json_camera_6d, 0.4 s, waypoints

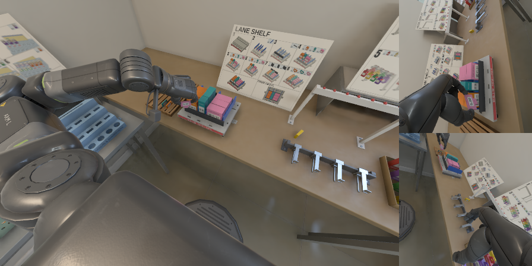R 493 183 208, 3 57 82, -27 -79 55, 79, tips 15 0 124, 24 94 126, 6 94 125, -10 40 66, -21 39 60. L -52 -119 508, -7 12 99, -98 16 -9, 22, tips 15 -21 124, 16 -71 126, 7 -45 62, -10 -42 56, -22 -42 51. Base. Head 29 52. Camera 499, -3 -57 -82
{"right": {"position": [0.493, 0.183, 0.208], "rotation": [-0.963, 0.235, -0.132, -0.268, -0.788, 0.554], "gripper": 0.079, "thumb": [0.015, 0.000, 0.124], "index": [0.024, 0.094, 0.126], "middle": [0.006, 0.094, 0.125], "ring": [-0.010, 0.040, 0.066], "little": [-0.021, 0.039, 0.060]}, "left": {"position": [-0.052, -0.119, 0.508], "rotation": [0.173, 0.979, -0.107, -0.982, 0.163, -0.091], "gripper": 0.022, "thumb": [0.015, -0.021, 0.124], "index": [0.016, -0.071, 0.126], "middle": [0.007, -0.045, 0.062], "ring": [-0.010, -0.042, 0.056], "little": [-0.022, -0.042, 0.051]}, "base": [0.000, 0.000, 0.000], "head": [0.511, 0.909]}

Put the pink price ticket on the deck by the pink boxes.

{"right": {"position": [0.494, 0.182, 0.209], "rotation": [-0.963, 0.236, -0.132, -0.269, -0.785, 0.558], "gripper": 0.079, "thumb": [0.015, 0.000, 0.124], "index": [0.024, 0.093, 0.125], "middle": [0.006, 0.094, 0.125], "ring": [-0.010, 0.040, 0.066], "little": [-0.021, 0.039, 0.059]}, "left": {"position": [0.004, -0.052, 0.480], "rotation": [-0.343, 0.937, -0.067, -0.916, -0.318, 0.246], "gripper": 0.007, "thumb": [0.016, -0.033, 0.122], "index": [0.017, -0.059, 0.123], "middle": [0.007, -0.045, 0.062], "ring": [-0.010, -0.044, 0.055], "little": [-0.021, -0.041, 0.051]}, "base": [0.000, 0.000, 0.000], "head": [0.510, 0.909]}
